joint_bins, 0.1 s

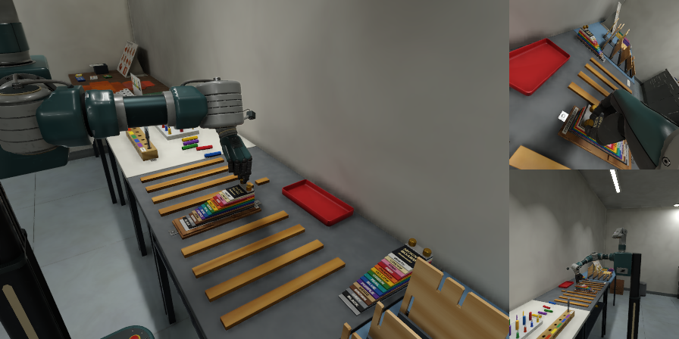R joints 89 13 -110 81 -101 105 -21, 544 -58 103, 0 -1 -100, -2 -100 1, 4, tips 16 34 125, 16 60 125, 7 45 63, -10 43 56, -22 42 51. Torso joints 767. Base. Camera 119 -808 598, 47 74 -47, 85 -53 0

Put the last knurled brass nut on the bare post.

128 128 128 128 128 128 128 0 128 128 128 128 128 128 128 128 128 128 128 128 128 128 128 128 128 128 128
